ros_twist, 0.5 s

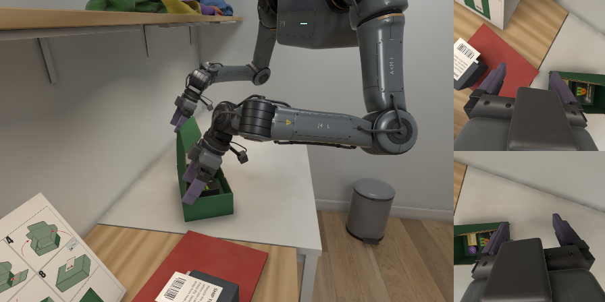R 455 -242 199, 53 2 -85, 4 -100 1, 93. L 483 233 199, 53 -8 -85, -15 -99 0, 93. Base. Camera 553 844 582, -25 -87 -42, -96 28 -3

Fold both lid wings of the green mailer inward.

right_twist: {linear: {x: -0.063, y: 0.021, z: -0.013}, angular: {x: 0.01, y: -0.04, z: 0.00}}
right_gripper: {position: 0.094}
left_twist: {linear: {x: -0.063, y: -0.015, z: -0.013}, angular: {x: 0.00, y: -0.04, z: 0.00}}
left_gripper: {position: 0.094}
cmd_vel: {linear: {x: 0.000, y: 0.000}, angular: {z: 0.000}}
